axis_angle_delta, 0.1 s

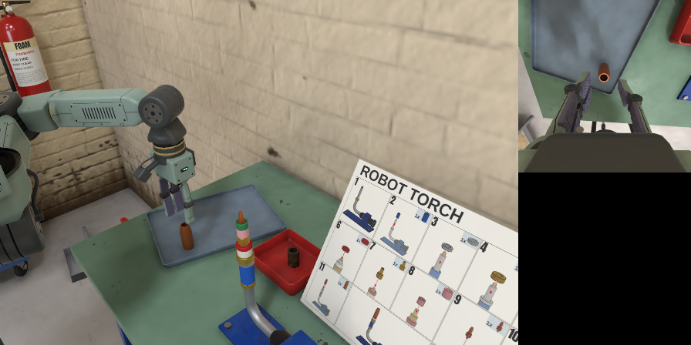R 562 -45 109, 0 0 -100, -24 -97 0, 45. Base. Camera -3 -650 673, 71 49 -51, 53 -84 -7

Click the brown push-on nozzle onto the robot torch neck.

position: 0.1 0.1 -1.1; rotation: 0.22 -0.36 0.91 1.0
base: 0.0 0.0 0.0
